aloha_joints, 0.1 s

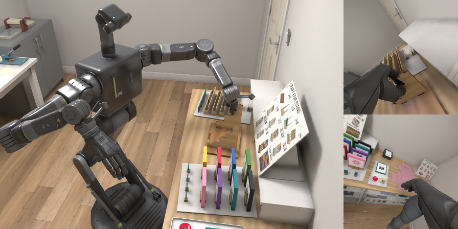R joints -15 86 43 117 83 -83 24, 375 -429 362, 0 0 -100, 100 1 0, 96, tips 15 -12 123, 21 106 124, 4 106 125, -13 107 122, -28 104 102. L joints 92 46 -114 83 73 -102 151, 464 414 132, 0 6 -100, 38 -92 -6, 1, tips 15 -38 124, 24 -54 126, 6 -55 125, -10 -42 56, -22 -42 51. Torso joints 374. Base. Camera 998 -974 1128, -46 68 -57, 83 55 -1
[1.604, 0.810, -1.988, 1.452, 1.268, -1.779, 2.627, 0.01, 0.015, -0.038, 0.124, 0.024, -0.054, 0.126, 0.006, -0.055, 0.125, -0.010, -0.042, 0.056, -0.022, -0.042, 0.051, -0.263, 1.493, 0.748, 2.050, 1.456, -1.444, 0.424, 1.00, 0.015, -0.012, 0.123, 0.021, 0.106, 0.124, 0.004, 0.106, 0.125, -0.013, 0.107, 0.122, -0.028, 0.104, 0.102, 0.374, 0.000, 0.000, 0.000]

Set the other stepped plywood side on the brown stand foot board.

[1.601, 0.811, -1.988, 1.450, 1.266, -1.775, 2.627, 0.00, 0.017, -0.052, 0.119, 0.022, -0.046, 0.123, 0.006, -0.049, 0.122, -0.011, -0.043, 0.056, -0.021, -0.041, 0.051, -0.263, 1.493, 0.748, 2.049, 1.456, -1.444, 0.423, 1.00, 0.015, -0.012, 0.123, 0.021, 0.106, 0.124, 0.004, 0.106, 0.125, -0.013, 0.107, 0.122, -0.028, 0.104, 0.102, 0.374, 0.000, 0.000, 0.000]
